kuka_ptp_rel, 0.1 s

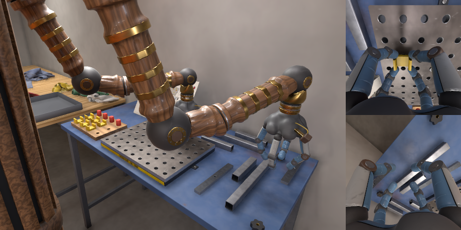R joints 36 13 -11 94 3 -108 -114, 575 -488 1005, 0 0 -100, 0 100 0, 59, tips 0 -40 179, 39 0 179, 0 40 179, -40 0 179. L joints -25 20 -5 74 2 -93 75, 619 -50 926, 0 0 -100, -71 -71 0, 44, tips 0 32 178, 32 1 178, -1 -32 178, -32 -1 178. Torso joints 652. Base. Camera -163 -663 1454, 69 61 -39, 67 -74 1

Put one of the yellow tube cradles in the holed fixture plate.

R: GRIP(59.6)
L: PTP_REL {A1 0.01, A2 -0.07, A3 0.01, A4 -0.26, A5 -0.01, A6 0.32, A7 -0.03}
L: GRIP(29.1)
